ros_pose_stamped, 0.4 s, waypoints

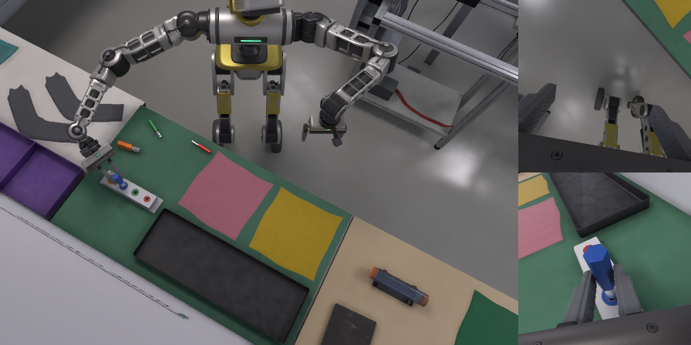R 564 -478 90, 64 59 -50, 68 -73 0, 22. L 453 244 195, 0 0 -100, 0 -100 0, 110. Base. Camera 1050 -33 1382, -37 4 -93, 2 100 4
right_pose: {position: {x: 0.5644, y: -0.4781, z: 0.0904}, orientation: {x: -0.807, y: -0.315, z: -0.465, w: 0.183}}
right_gripper: {position: 0.0219}
left_pose: {position: {x: 0.4531, y: 0.2436, z: 0.1947}, orientation: {x: 1.000, y: 0.001, z: 0.000, w: 0.000}}
left_gripper: {position: 0.1100}
base: {forward: 0.0000, left: 0.0000, turn_left: 0.000}

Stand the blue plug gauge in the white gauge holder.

right_pose: {position: {x: 0.5644, y: -0.4780, z: 0.0806}, orientation: {x: -0.807, y: -0.315, z: -0.465, w: 0.183}}
right_gripper: {position: 0.0001}
left_pose: {position: {x: 0.4530, y: 0.2437, z: 0.1947}, orientation: {x: 1.000, y: 0.001, z: 0.000, w: 0.000}}
base: {forward: -0.0001, left: 0.0000, turn_left: 0.000}
